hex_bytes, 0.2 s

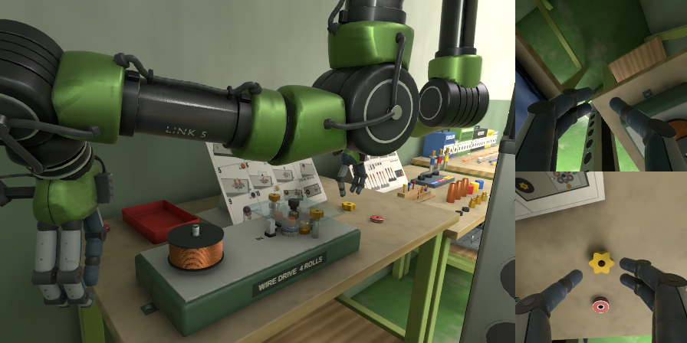R 300 295 976, 0 100 -1, 77 1 63, 48, tips 0 -33 145, 12 32 147, -12 32 147. L -198 223 332, 0 100 0, -8 0 100, 22, tips 0 20 146, 12 -19 146, -12 -20 147. Base. Camera 360, 1 24 97, 100 -3 0

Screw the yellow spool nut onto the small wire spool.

8008008008008008009ED800800800800800800800800800800800800800800800D3D800800800800800800800800800800800800
